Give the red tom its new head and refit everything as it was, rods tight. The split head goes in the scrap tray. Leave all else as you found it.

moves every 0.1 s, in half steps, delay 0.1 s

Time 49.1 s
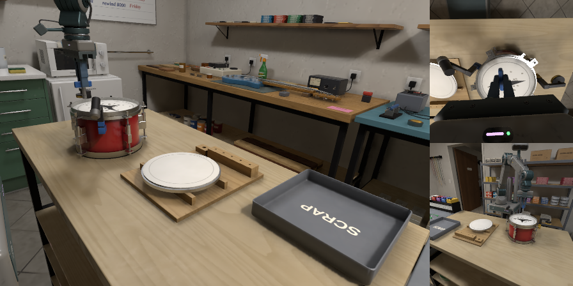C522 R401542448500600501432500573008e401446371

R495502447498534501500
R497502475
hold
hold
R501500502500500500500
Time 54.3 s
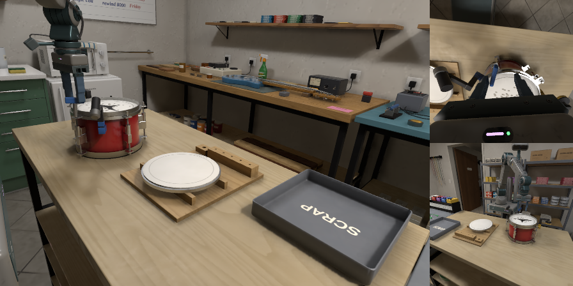C522 R398551444500600500421500561057e401445369

R473498524500516500500
R466498512500514500500
R464500495500514500500
R471500476502514499500
R484498466502514499500
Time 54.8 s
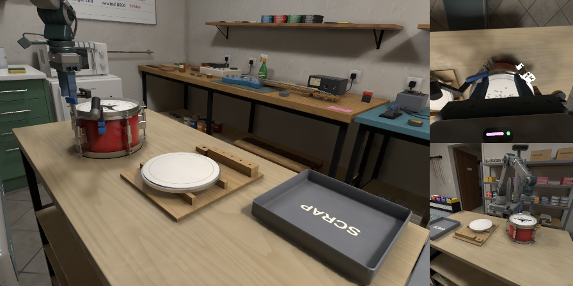C522 R391551447500600500430500571057e397447373

R498498463501516502500
R511500468499516503500
R525500473500514500500
R534500482500514500500
R541498494500514500500
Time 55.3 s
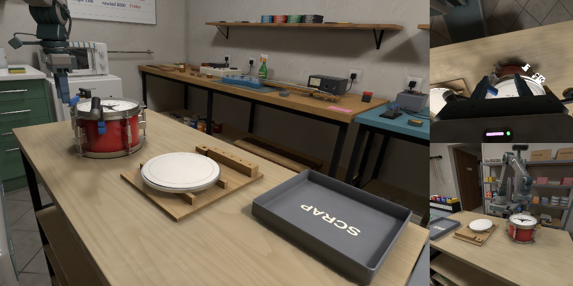C522 R393551439500600501440500580056e397443366

R544500513500516500500
R533500533500516500500
R521500541497514499500
R510500540499514498500
R496500533500514500500
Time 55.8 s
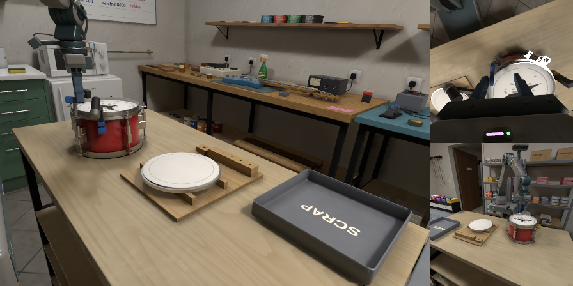C522 R401551445500600499452501588057e399446370

R480498527502514499500
R469500519502514499500
R462500504500514500500
R467498487501516502500
R477498471501516502500
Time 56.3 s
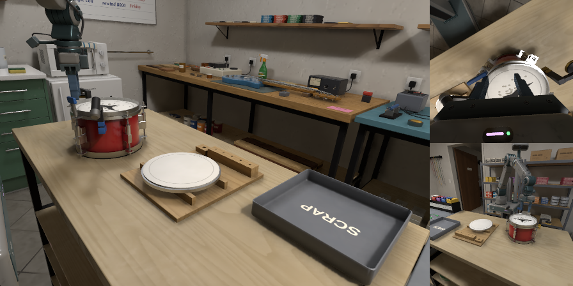C522 R394551450500600499465501594056e396448374

R489498463500514500500
R499500465500514500500
R514500469500514500500
R529500473500514500500
R542498485500516500500
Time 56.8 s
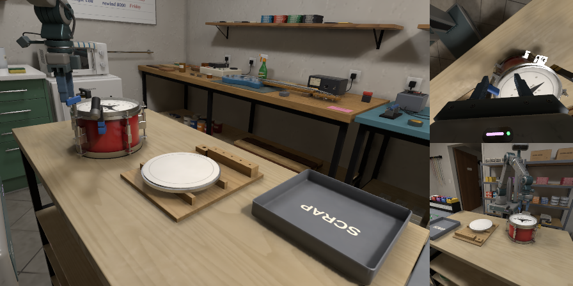C522 R394550441500600500478500597056e395444368

R547500502500516500500
R541500516500512500500
R525500521500508500500
R504502503500504500500
R481504469500502500500
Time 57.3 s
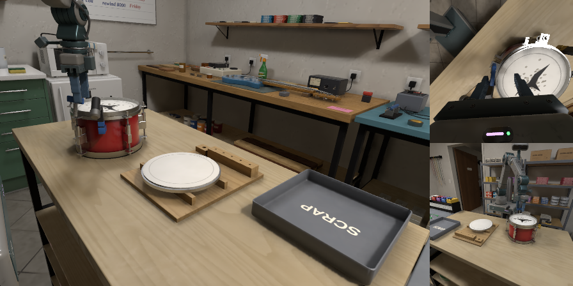C522 R403550443500600500489500599056e397445368

R476504458
R486502476
hold
R499502503
hold
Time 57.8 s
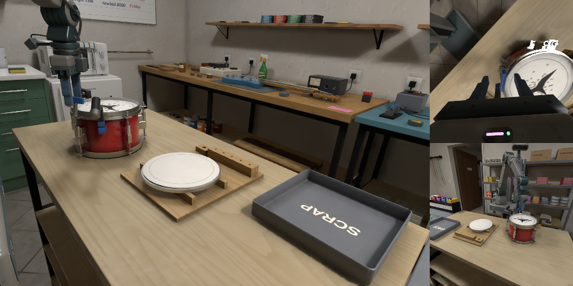C522 R400551437500600500489500599056e396443364

hold
R500500500500500500460
R500500500500500500460
R502500499500500500460
R502500499500500500482
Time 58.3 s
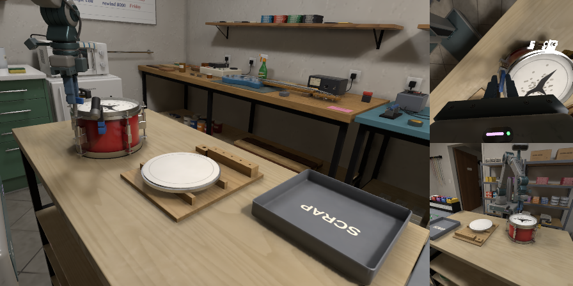C522 R400551437500600500489500599016e396443365

hold
hold
R500500500500494500500
R502500499500468500500
R502500499500438500500
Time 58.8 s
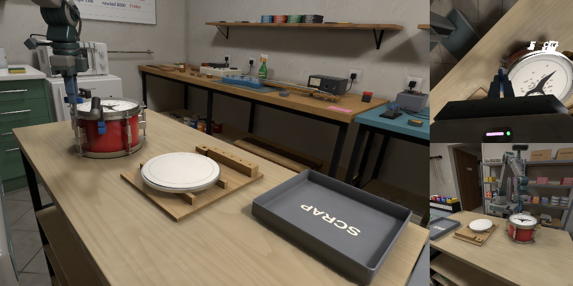C522 R400551437500600500485500599008e396443365

R500500500500414500500
R502500499499398498500
R502500499499392498500
R500500500500390500500
R500500500500390500500
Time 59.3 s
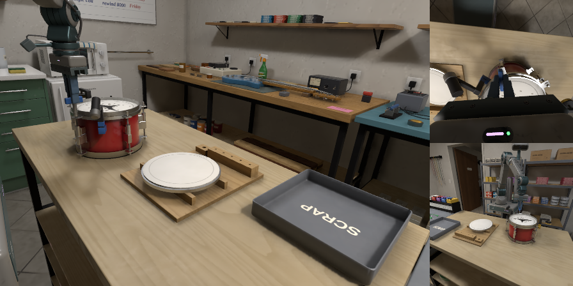C522 R400551437500600500414500552008e401443364

R500500500499390498500
R500500500499392498500
R500500500500392500500
R499500498498390501500
R499500498500392500500
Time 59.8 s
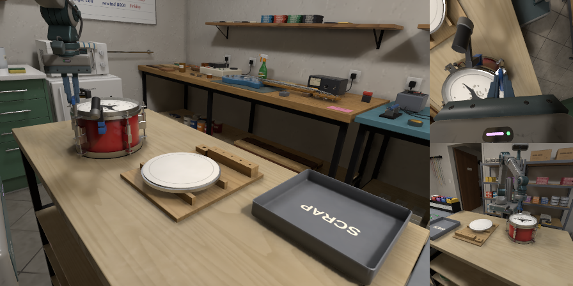C522 R400551437500600500411500453008e406443364

R500500500500404500500
R500496500500422500500
R500478500500454500500
R505456506500486500500
R529452533500512500500
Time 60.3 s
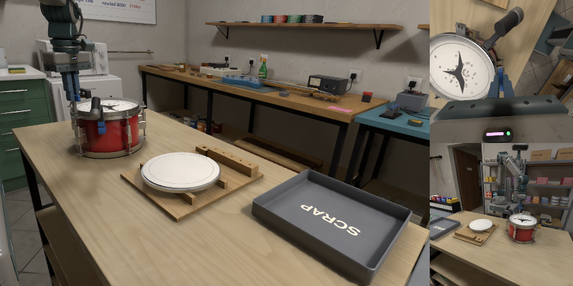C522 R400548437500600500460500408008e411444363

R554462563500526500500
R575482589500534500500
R584496598500540500500
R587502600500542500500
R588504602501542497500
